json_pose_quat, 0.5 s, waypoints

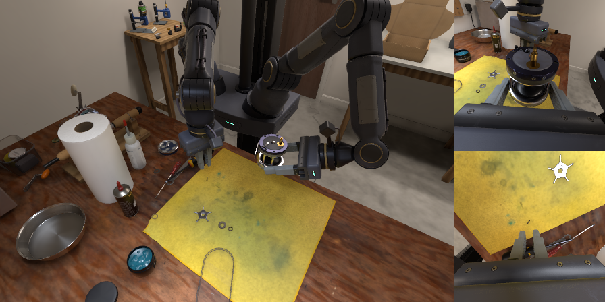R 487 178 74, 0 0 -100, 93 -38 0, 13. L 416 350 126, 30 -89 -34, -95 -32 0, 69. Base. Camera 863 514 594, -60 -41 -69, -56 83 0
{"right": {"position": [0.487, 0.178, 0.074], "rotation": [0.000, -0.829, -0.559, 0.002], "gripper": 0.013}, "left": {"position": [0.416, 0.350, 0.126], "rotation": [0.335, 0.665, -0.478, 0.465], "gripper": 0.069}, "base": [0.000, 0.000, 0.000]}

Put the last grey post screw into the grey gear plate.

{"right": {"position": [0.488, 0.186, 0.015], "rotation": [0.001, -0.863, -0.506, 0.003]}, "left": {"position": [0.416, 0.350, 0.127], "rotation": [0.336, 0.664, -0.478, 0.466], "gripper": 0.059}}
